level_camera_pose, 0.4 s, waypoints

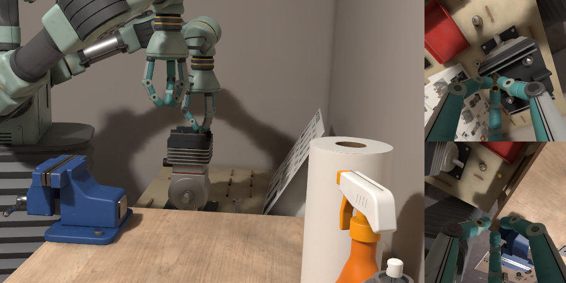R -95 145 1118, 0 100 0, -10 0 -100, 16, tips 0 -16 147, 14 9 147, -14 8 146. L -22 240 1333, 0 100 0, -100 0 9, 8, tips 0 12 146, 10 -6 145, -10 -6 146. Base. Camera 494, 1 21 98, 100 -3 0
R476536529500600500490500400016t500500500i500500500m500500500 L494560583500600500400500509008t500500500i500500500m500500500 B500500500

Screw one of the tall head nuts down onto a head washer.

L494560583500600501400500503006i500499500m500499500
